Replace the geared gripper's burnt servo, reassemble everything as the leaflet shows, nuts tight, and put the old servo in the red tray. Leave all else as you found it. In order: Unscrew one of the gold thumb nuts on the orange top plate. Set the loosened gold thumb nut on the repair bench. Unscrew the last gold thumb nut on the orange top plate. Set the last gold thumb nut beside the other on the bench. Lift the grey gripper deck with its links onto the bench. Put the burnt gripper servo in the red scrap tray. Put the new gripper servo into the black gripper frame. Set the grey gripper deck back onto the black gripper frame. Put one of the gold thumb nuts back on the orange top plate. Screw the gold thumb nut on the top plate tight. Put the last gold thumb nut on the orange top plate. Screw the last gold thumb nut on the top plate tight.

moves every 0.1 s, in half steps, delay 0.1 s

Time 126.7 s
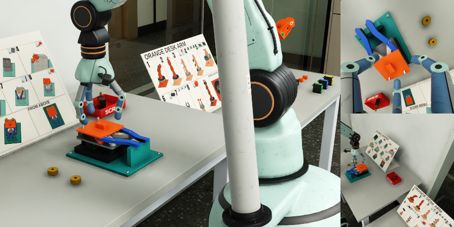C521 R455622557500600500400500498071t500450647i535520647m465520647e517505527

R475504474500452500500t500511500i489494500m511494500
R475504476500454500500t500512500i490494500m510494500
R475504478500454500500t500512500i495497500m505497500
R475506476500454500500t500513500i496498500m504498500
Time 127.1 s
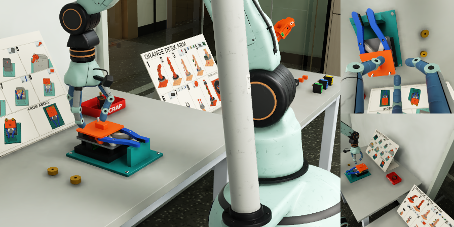C521 R450623552500600500407500463044t500464647i524514647m476514647e514506527

R477508477498454500500t500502499i497498499m503499499
R477508479498454500500t500506497i490494496m510494496
R475508476500454500500t500503499i497498499m502499499
R477510477500454500500t500510498i492496497m508495497
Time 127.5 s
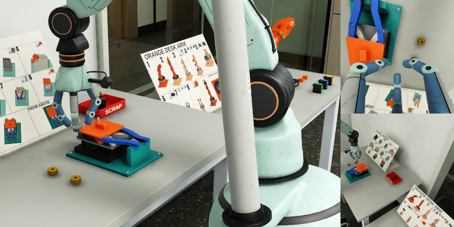C521 R444625547501600500426500432029t500472645i517510645m483510645e510508526

R477510477500452502500t500513497i488493494m512493495
R477512479500452502500t500501502i505503502m496502502
R477514479500452500500
R477516479500452500500
